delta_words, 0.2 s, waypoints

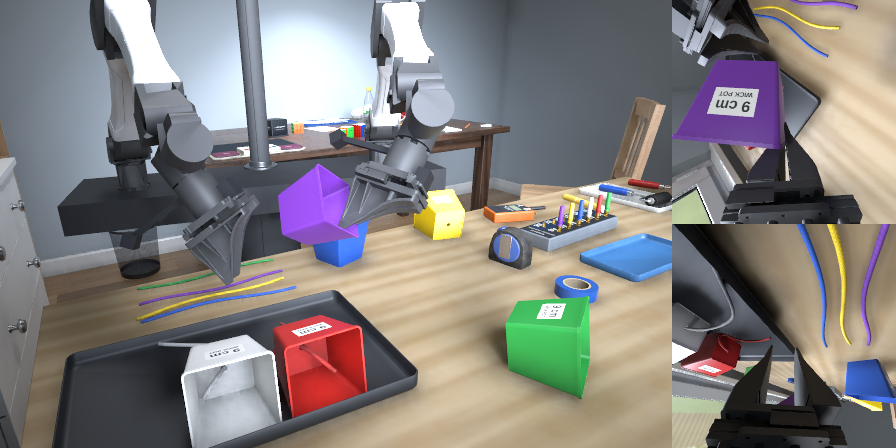R -168 294 613, 57 81 -14, 9 11 99, 29. L 8 225 639, -47 77 -44, 37 62 69, 1. Camera 364, -1 34 94, 100 3 0

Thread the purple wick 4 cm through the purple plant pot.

R left 7 down 7 away 25 tipaway 1 ccw 12 tipleft 3 close 5 L left 14 up 2 away 5 tipaway 6 ccw 1 tipleft 7 close 1
